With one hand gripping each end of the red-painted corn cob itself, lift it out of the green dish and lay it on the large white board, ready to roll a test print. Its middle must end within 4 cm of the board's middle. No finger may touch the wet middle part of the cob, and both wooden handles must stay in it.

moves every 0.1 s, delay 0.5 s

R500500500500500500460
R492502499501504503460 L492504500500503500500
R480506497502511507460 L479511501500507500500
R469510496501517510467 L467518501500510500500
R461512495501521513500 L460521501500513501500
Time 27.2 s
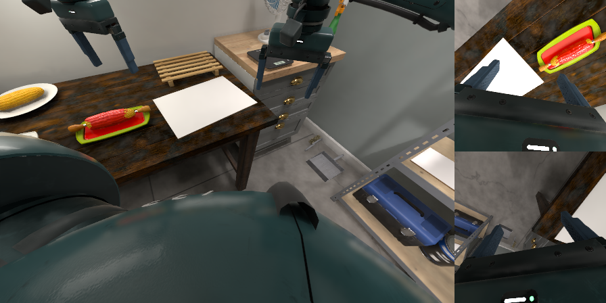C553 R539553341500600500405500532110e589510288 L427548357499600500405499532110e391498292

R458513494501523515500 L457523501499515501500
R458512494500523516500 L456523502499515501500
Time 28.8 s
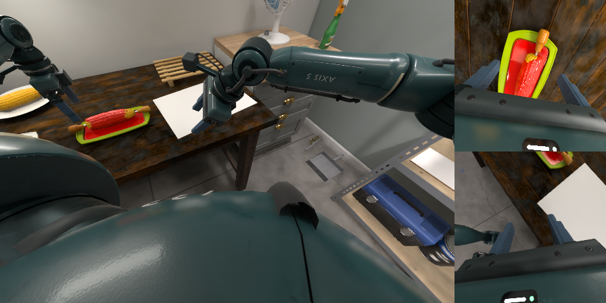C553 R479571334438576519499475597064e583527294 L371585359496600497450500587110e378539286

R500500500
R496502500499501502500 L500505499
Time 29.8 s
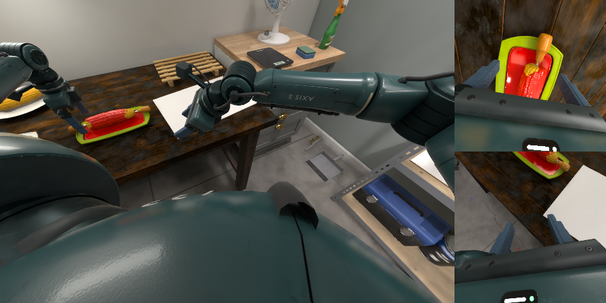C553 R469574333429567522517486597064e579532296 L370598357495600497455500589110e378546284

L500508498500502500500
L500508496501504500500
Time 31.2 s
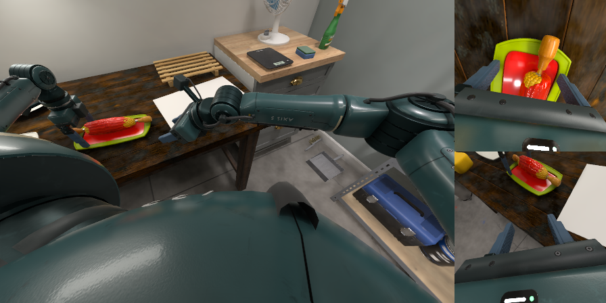C553 R460578332422558524530500596064e574541297 L373605350496600498475501597110e378556277

L516508493501510500500
L519508494501511500500
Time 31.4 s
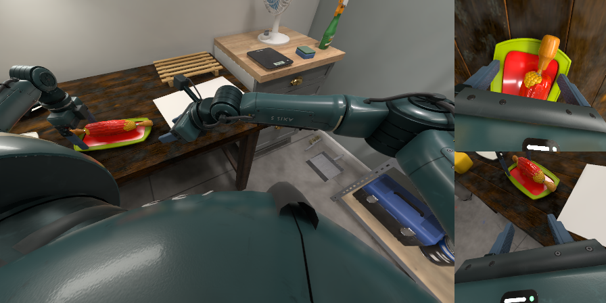C553 R460578332422558524530500596064e574541297 L374605348495600498483501599110e378557275

L521508495501510500500
L522508496501509500500
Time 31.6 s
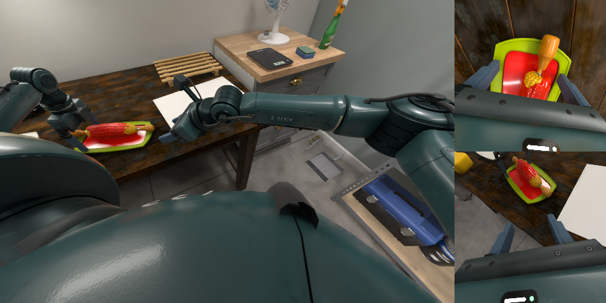C553 R460578332422558524530500596064e574541297 L376605347495600499490501599110e378559273

L522508498501509500500
L522508499501508499500
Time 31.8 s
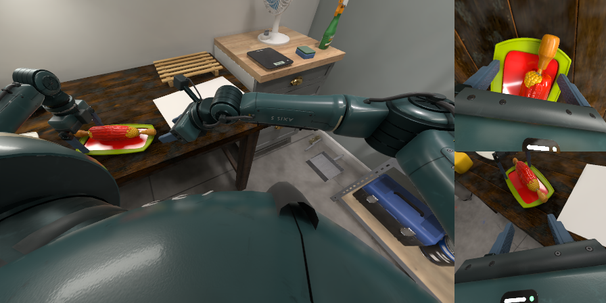C553 R460578332422558524530500595064e574541297 L379605345495600499498501600110e378560272

L522508500501506499500e499498501
L521508501501505499500
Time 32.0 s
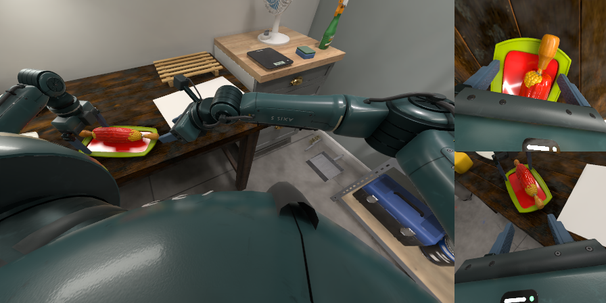C553 R460578332422558524530500595064e574541297 L384605344495600499508501600110e378561271

L519508501501505499500
L517508502501504499500
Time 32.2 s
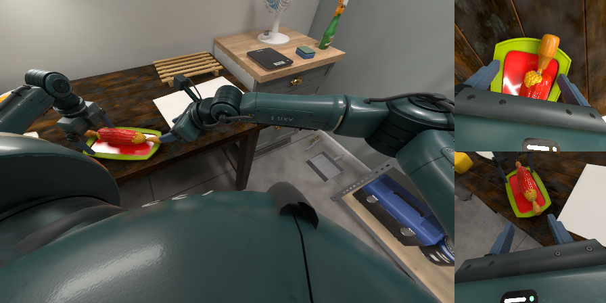C553 R460578332422558524530500595064e574541297 L389605343494600500515501599110e378561271

L516508502501504499500
L514508502501503498500
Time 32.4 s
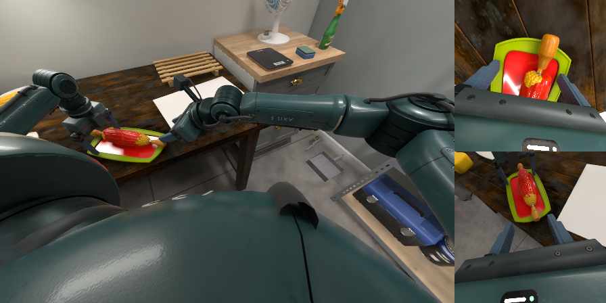C553 R460578332422558524530500595064e574541297 L392605343494600500519501598110e378560271

L512508501501502498500
L511508501501502499500
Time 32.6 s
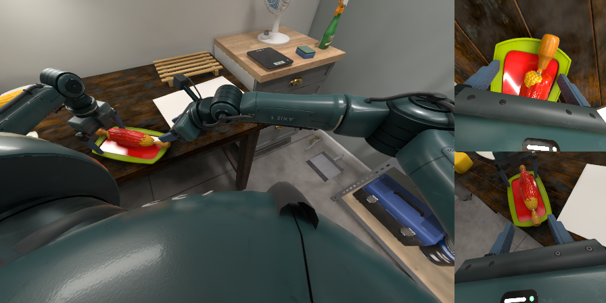C553 R460578332422558524530500595064e574541297 L396605344494600500523501597110e377558272

L510508502501502499500
L508508501
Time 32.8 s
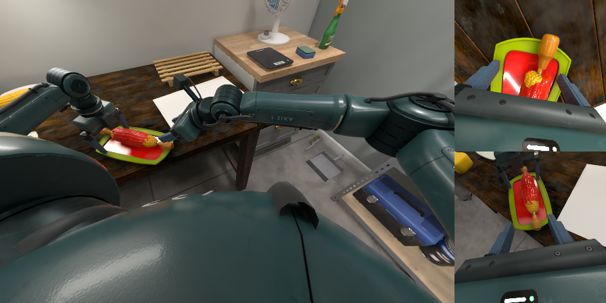C553 R460578332422558524530500595064e574541297 L400605344494600501527501596110e377557274

L506508501501501499500
R497504502 L505504501
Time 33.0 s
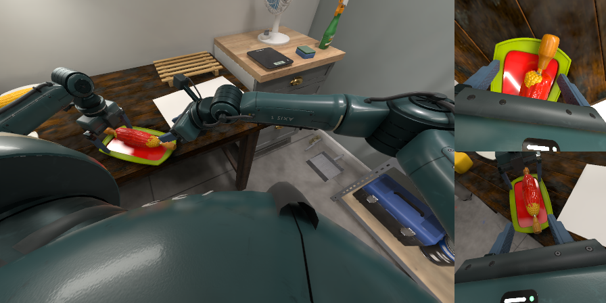C553 R460578332422558524530500595064e574541297 L403605345494600501529501596110e377556275

R493510503 L503497500501500500495
R488517504 L501488501503500503500
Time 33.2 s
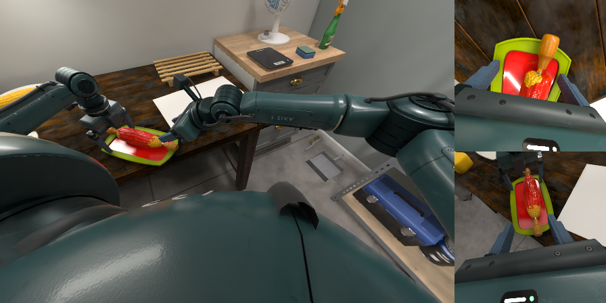C553 R460578332422558524530500595064e574541297 L405605345494600501530501595110e377555276

R484521504 L501478502505499507476
R484522505 L504476502505499509500
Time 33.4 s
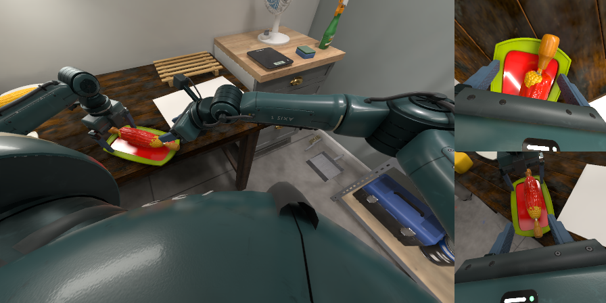C553 R460578332422558524530500595064e574541297 L406605345494600501531501595110e377554277

R486520505 L508480504504499508474
R489516504500501501500 L510487504504499507500
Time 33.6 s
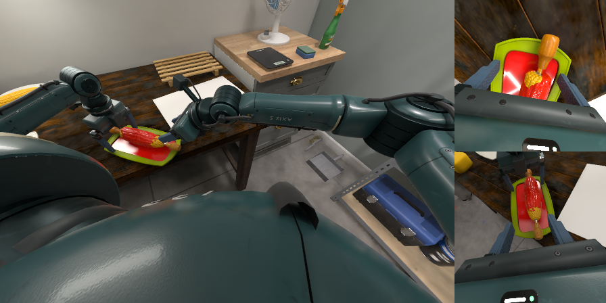C553 R459579332422558524530500595064e574541297 L407605345494600501532501595110e377554277

R491513503 L510492504503500505500
R494508502 L507496502501500503500
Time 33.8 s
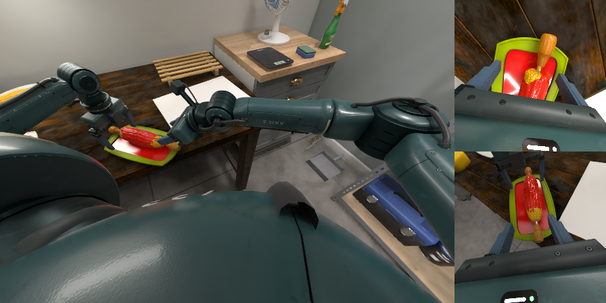C553 R457583333422558524530500596064e571543297 L407601345491600503531500595101e377553277

hold
R500501500
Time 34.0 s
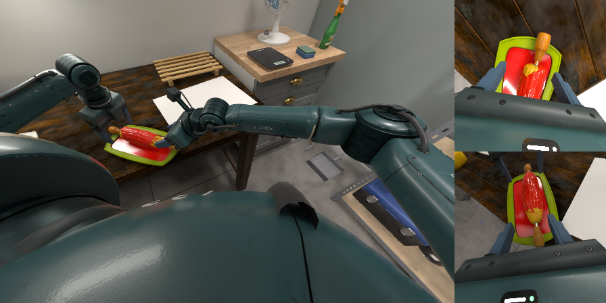C553 R453588334422558524530501596064e567546297 L409596346484598507531498595083e377551279

L500500500
R500500500500500500494 L500500500500500500493
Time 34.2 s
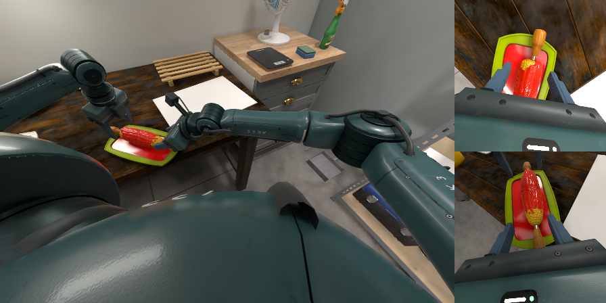C553 R451591335422557524530501595064e564549297 L411594347479597510530497595070e377546281

R497504503 L498505501
R492512506 L496513501501500500500
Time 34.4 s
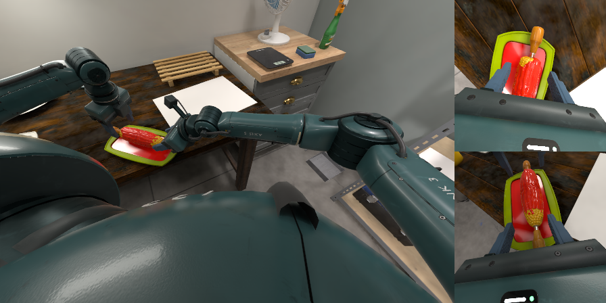C553 R449593335422557524530501595064e562550297 L412593347477597510530497595070e377542283

R488518507 L495519501
R487518507501501500500 L496520501501501501500
